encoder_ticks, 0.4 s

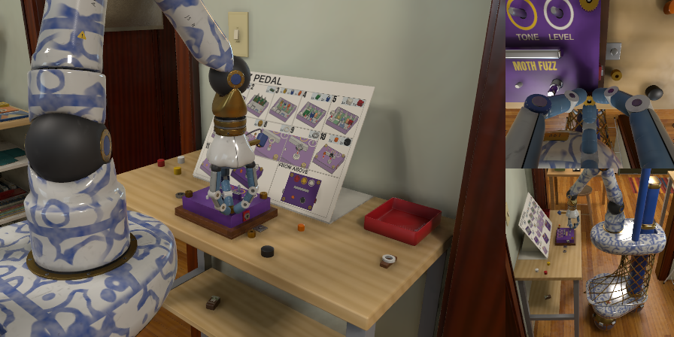R joints -38 16 -51 138 23 34 92, 352 -45 58, 0 1 -100, -55 -84 0, 9, tips 0 -13 145, 11 6 146, -11 6 146. Torso joints 532. Base. Camera -272 -591 432, 74 58 -34, 62 -78 0
1614,2228,1467,3621,2309,2434,3093,9,0,-13,145,11,6,146,-11,6,146,532,0,0,2048

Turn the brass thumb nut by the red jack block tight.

1480,2291,1306,3623,2435,2470,3554,0,0,-2,140,-2,-1,138,3,-5,137,532,0,0,2048
